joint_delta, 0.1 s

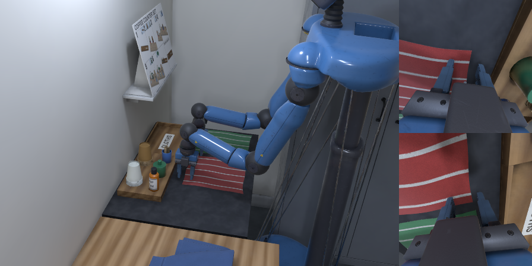R joints -19 21 81 0 -100 -79, 540 -58 35, 3 0 -100, 99 14 3, 46. L joints -10 14 90 -1 -103 108, 519 140 31, 3 1 -100, 99 13 3, 46. Torso joints 692. Base. Camera 8 1572 1101, 27 -83 -49, -94 -33 4

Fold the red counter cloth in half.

R500501495501502501500 L501499497501501501500 B500500500
